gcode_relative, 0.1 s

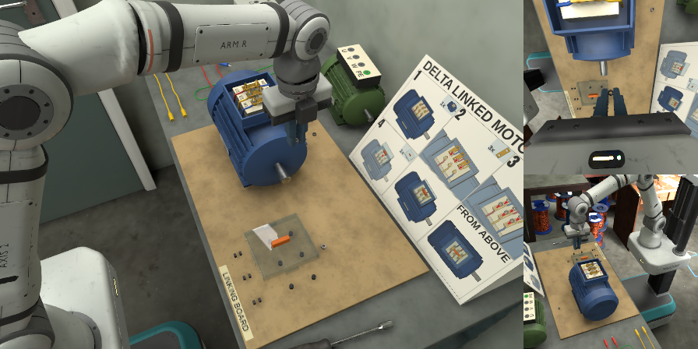R 605 137 231, 1 0 -100, 100 1 1, 9. Base. Camera 374 -309 754, 21 59 -78, 92 -39 -5

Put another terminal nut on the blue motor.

G91 G1 X-0.2 Y12.3 Z4.0 A-0.1 B0.1 C10.4 S0.2
